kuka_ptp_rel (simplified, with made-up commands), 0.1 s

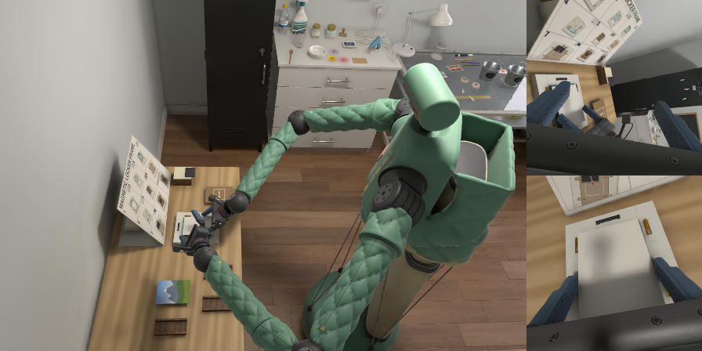R joints 60 13 -94 89 16 -59 -104, 790 214 50, 65 29 -71, 37 -93 -4, 99. L joints 31 72 -50 109 -49 12 -7, 770 375 254, 68 -67 -29, -20 -55 81, 110. Torso joints 831. Camera 264 1205 1609, 18 -65 -74, -94 -34 7

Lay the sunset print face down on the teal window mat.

R: PTP_REL {A1 -0.15, A2 -0.11, A3 -0.06, A4 -0.34, A5 -0.16, A6 0.24, A7 0.03}
R: GRIP(94.2)
